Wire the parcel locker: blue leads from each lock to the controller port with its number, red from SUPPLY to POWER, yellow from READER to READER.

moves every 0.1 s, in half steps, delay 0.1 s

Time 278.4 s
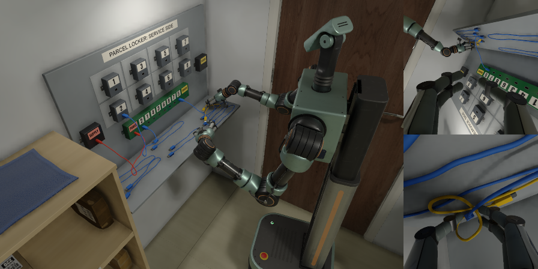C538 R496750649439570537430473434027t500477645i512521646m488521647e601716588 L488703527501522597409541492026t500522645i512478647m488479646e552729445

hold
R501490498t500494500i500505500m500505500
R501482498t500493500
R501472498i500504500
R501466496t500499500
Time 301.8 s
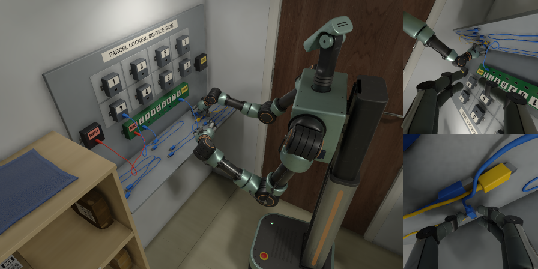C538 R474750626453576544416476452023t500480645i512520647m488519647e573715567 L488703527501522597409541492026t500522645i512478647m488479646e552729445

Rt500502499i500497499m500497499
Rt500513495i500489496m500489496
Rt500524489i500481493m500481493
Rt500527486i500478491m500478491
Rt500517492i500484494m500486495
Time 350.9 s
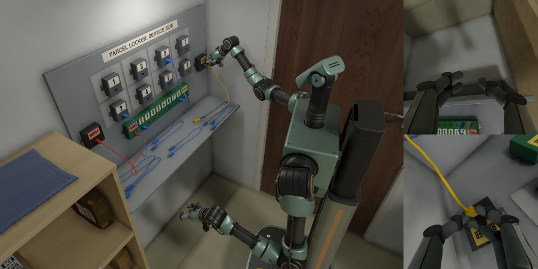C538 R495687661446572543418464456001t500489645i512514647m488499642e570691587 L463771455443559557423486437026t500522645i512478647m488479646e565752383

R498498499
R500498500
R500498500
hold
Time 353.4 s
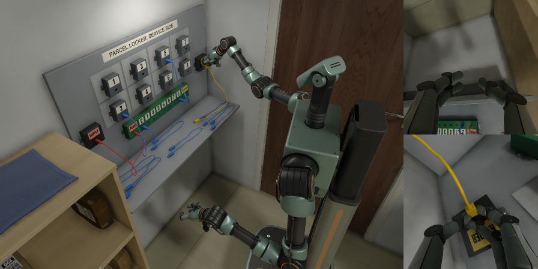C538 R491688663446572543418464456000t500493643i512516647m488495640e566687586 L463770454443559557423486437026t500522645i512478647m488479646e564752383

hold
hold
hold
hold
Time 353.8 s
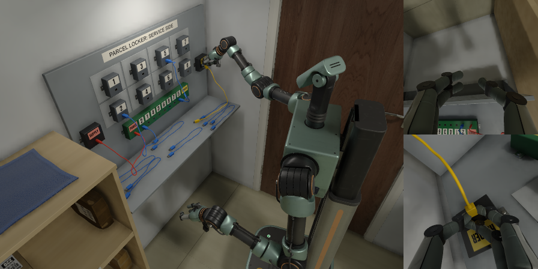C538 R491688663446572543418464456000t500493643i512516647m488495640e566687586 L463770454443559557423486437026t500522645i512478647m488479646e564752383

hold
hold
hold
Rt500528482i500465481
R497502501
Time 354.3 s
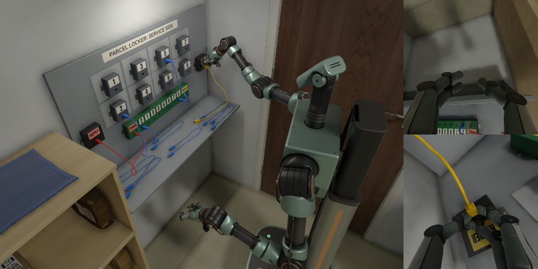C538 R491688663446572543418464456000t500493643i512516647m488495640e566687586 L463770454443559557423486437026t500522645i512478647m488479646e564752383

R503502497
R511502493
R519502487
R531502476
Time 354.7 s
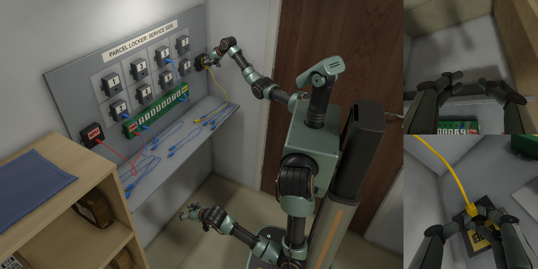C538 R492688663445572543418464456000t500493643i512516648m488495640e567689586 L463771455443559557423486437026t500522645i512478647m488479646e564752383

R545502464i500463480
R541512459500492500500t500525485i500465481m500492495
R522540457498482499500t500525484i500464480m500491494
R502566461499472497500t500527483i500463480m500490494
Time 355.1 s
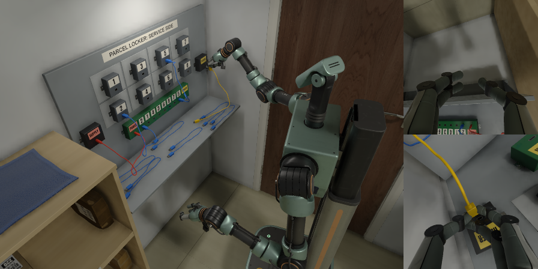C538 R498690657445572542419464454000t500493643i512516648m488495640e575697589 L463770454443559557423486437026t500522645i512478647m488479646e565752383

R486582466498464499500t500525485i500465481m500492495
R476586469496460499500t500522488i500467483m500494497
R474588469496460499500t500517492i500471486m500498499
R474586469498460499500t500511495i500476489m500502501
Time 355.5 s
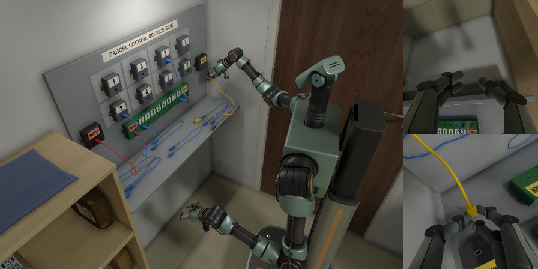C538 R496706650437573527431464437000t500493643i512516648m488495640e584705589 L463771455443559557423486437026t500522645i512478647m488479646e565752383

R474590469498460499500t500510496i500477490m500503502
R474590470498462499500
R473590472498464499500
R476580477498470499500
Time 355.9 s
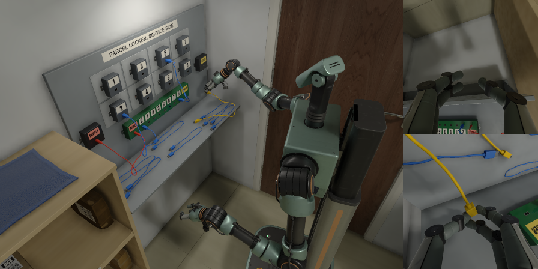C538 R491725643433574508450463421000t500491645i512516648m488496641e583709587 L463771455443559557423486437026t500522645i512478647m488479646e565752383

R480566485498482499500
R486554491500492500500
R489550496
R490546497
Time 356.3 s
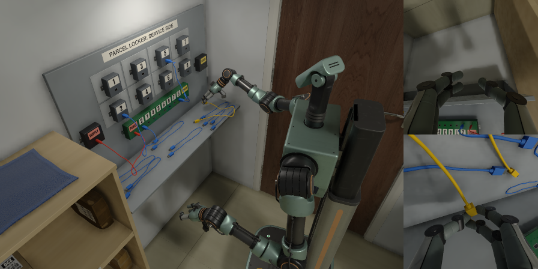C538 R486740640433574497462462415000t500491645i512516648m488497641e578711584 L463771455443559557423486437026t500522645i512478647m488479646e565752383

R492532499
R496520499
R499508497
hold
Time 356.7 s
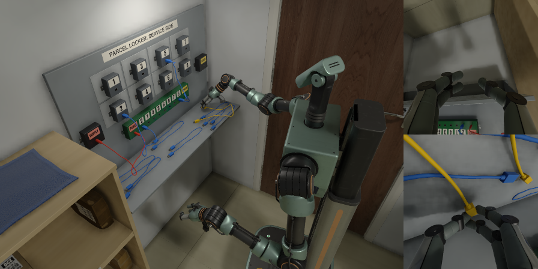C538 R484748640433574497463462415000t500491645i512516648m488497641e576712582 L463771455443559557423486437026t500522645i512478647m488479646e565752383

hold
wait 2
R501504498
R503510499
R503512499
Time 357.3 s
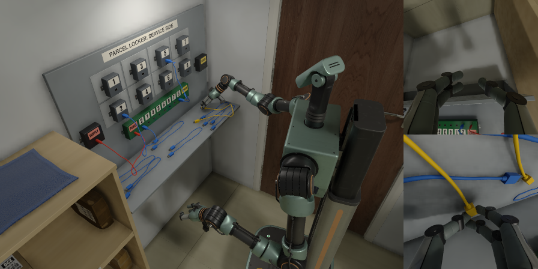C538 R484749640433574497463462415000t500491645i512516648m488497641e576712582 L463771455443559557423486437026t500522645i512478647m488479646e565752383

R503510499t500509496i500483493m500501500
Rt500503499i500494498
Rt500499500i500501500
Rt500498500i500502500m500503501
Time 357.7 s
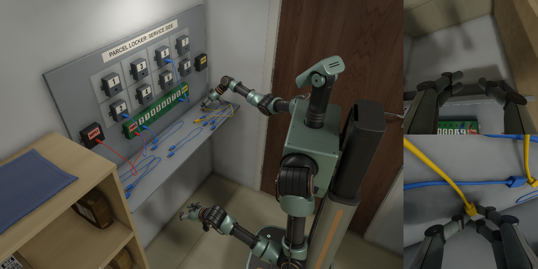C538 R484751640433574497463462415000t500491645i512516648m488496641e576712582 L463771455443559557423486437026t500522645i512478647m488479646e565752383

Rt500496500i500502500m500504501
Rt500495500i500503499m500506501
Rt500491501i500504499m500515504
Rt500491501i500503498m500517505
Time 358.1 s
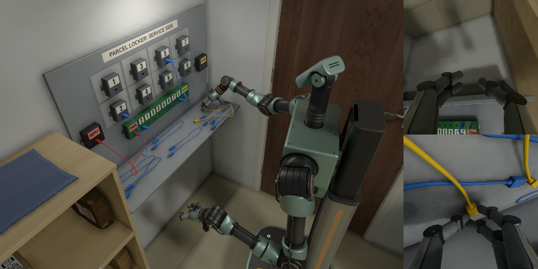C538 R484751640433574497463462415002t500490644i512520648m488498640e576712582 L463771455443559557423486437026t500522645i512478647m488479646e565752383

Rt500490502i500500499m500515504
Rt500491502i500496499m500509503
Rt500487503i500499500m500509502
R502500501t500486502
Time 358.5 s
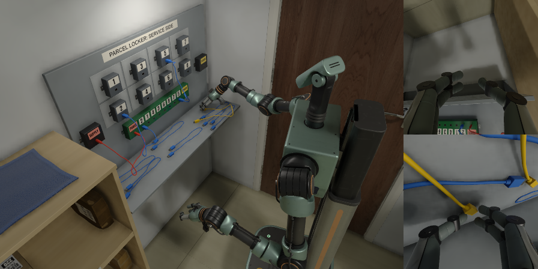C538 R484750640432574497463462415016t500485644i512521647m488515645e576712582 L463771454443559557423486437026t500522645i512478647m488479646e565752383

R502498501t500486502i500502500
R504490499t500487502
R507480498t500489502
R511464493t500492502m500501500
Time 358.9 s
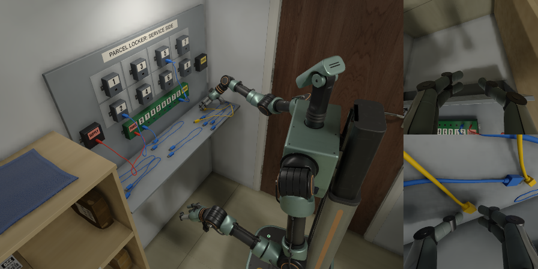C538 R484749640433574497463463415028t500475645i512521646m488521647e576712582 L463771454443559557423486437026t500522645i512478647m488479646e565752383

R514454490t500500501
R512466489t500507500
Rt500508499
Rt500506499
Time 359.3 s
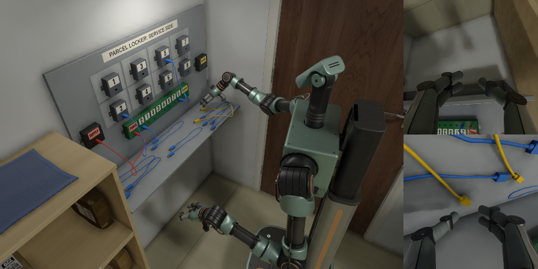C538 R486743639433574497462463415034t500471647i512522646m488521647e579713583 L463771455443559557423486437026t500522645i512478647m488479646e565752383

Rt500503499
R501496498
Rt500501500
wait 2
R522490490503496499500t500499500i500501500m500501500
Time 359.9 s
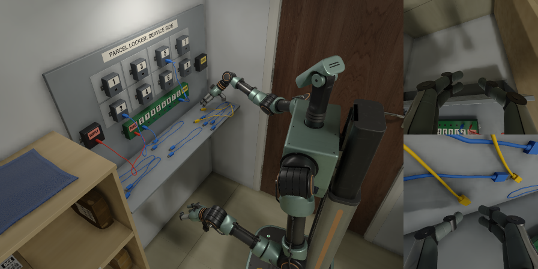C538 R486743639433574497463462415028t500477646i512522646m488521647e579713583 L463771455443559557423486437026t500522645i512478647m488479646e565752383

R545482477505492497500
R563480455508484494500
R568484434508480490500
R565492418507476485500
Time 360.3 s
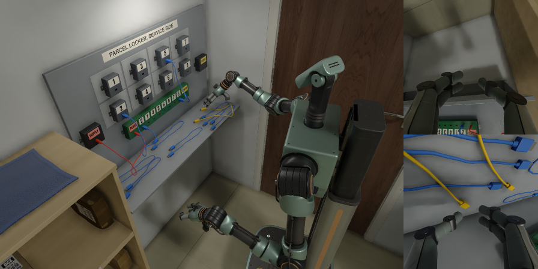C538 R493740634434575496466466412029t500476646i512522647m488522647e589716585 L463771455443559557423486437026t500522645i512478647m488479646e565752383

R556500411506476483500
R551506407504474482500
R549510409502476482500
R551512407502476482500
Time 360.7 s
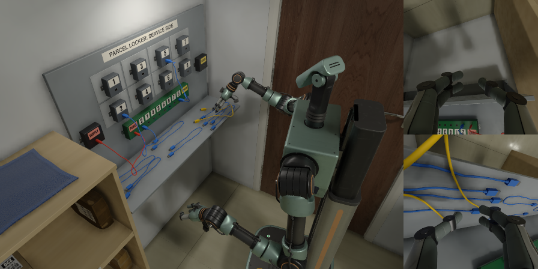C538 R506740617444582490478473406029t500476646i512523647m488522647e604717586 L463771455443559557423486437026t500522645i512478647m488479646e565752383

R552514410502476482500
R554518410502476480500
R554520412503478478500
R555522415503480478500
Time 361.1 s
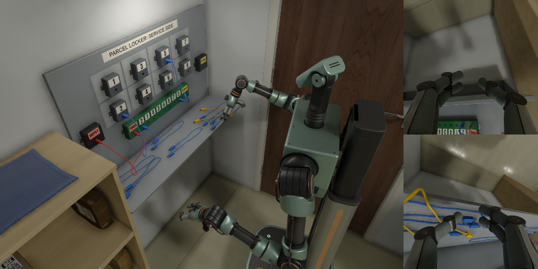C538 R516744598458589483491477403029t500476646i512523647m488522647e613717586 L463771455443559557423486437026t500522645i512478647m488479646e564752383

R558522418503480478500
R561522421506482477500
R561522423508484475500
R547518440509488478500
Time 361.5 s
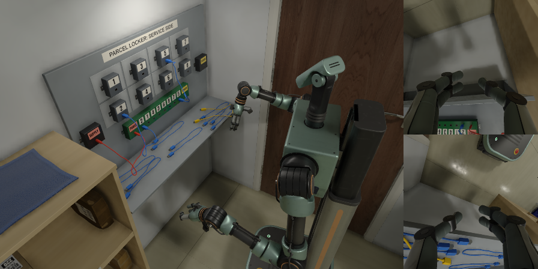C538 R528749581475595482501481402029t500476646i512523647m488522647e617719584 L463771455443559557423486437026t500522645i512478647m488479646e564752383

R533514458507494484500
R518506478
R507502492501500496500
R503498499
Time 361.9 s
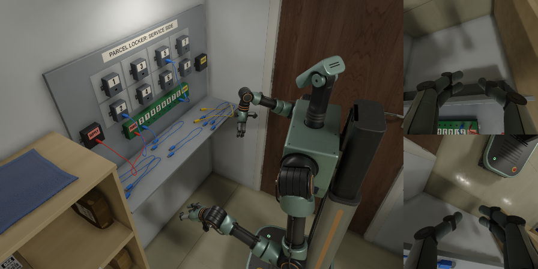C538 R536752572487598486504486401029t500476646i512523647m488522647e616726579 L463771454443559557423486437026t500522645i512478647m488479646e564752383

hold
hold
Rt500493502i500507502m500508502
Rt500478504i500524504m500524504
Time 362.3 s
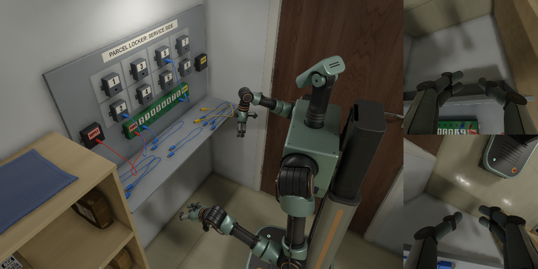C538 R536752572488598486504486401030t500476646i512523647m488522647e616727579 L463771455443559557423486437026t500522645i512478647m488479646e564752383

Rt500463503i500541502m500541502
Rt500458499i500543499m500542499
Ri500531496m500532496
Rt500481496i500517496
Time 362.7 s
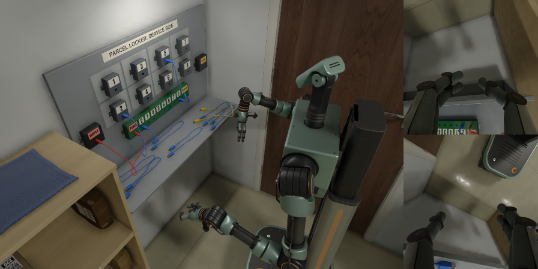C538 R536752572488598486504486401109t500437649i512563650m488563650e616727579 L463771455443559557423486437026t500522645i512478647m488479646e564752383

Rt500491497
Ri500503499
Rt500499499
R503490499e498494499 L501490498e500492500
